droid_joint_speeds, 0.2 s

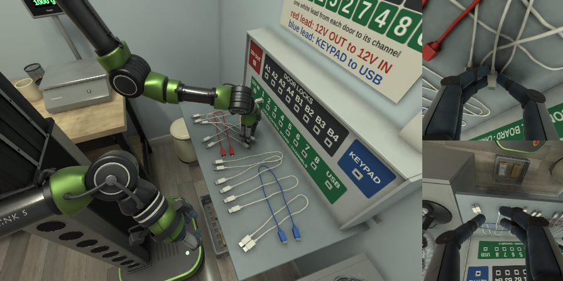R joints -9 -51 140 -42 -71 -77, 249 -262 166, 36 8 -93, -21 98 0, 23, tips 0 -21 146, 12 20 147, -12 20 147. L joints -24 12 72 -35 -62 -104, 558 54 23, 6 -11 -99, 79 61 -3, 10, tips 0 14 144, 12 -14 146, -12 -14 146. Torso joints 822. Base. Camera 267 -428 657, 16 62 -76, 95 -30 -5

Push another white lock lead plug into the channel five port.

[0.00, 0.00, 0.00, 0.00, 0.00, 0.00, 0.81, 0.000, 0.000, 0.000, 0.000, 0.000, 0.000, 0.000, 0.000, 0.000, -0.05, -0.11, 0.35, -0.01, -0.15, 0.24, 1.00, 0.000, 0.000, 0.000, 0.000, 0.000, 0.000, 0.000, 0.000, 0.000, 0.000, 0.000, 0.000, 0.00]
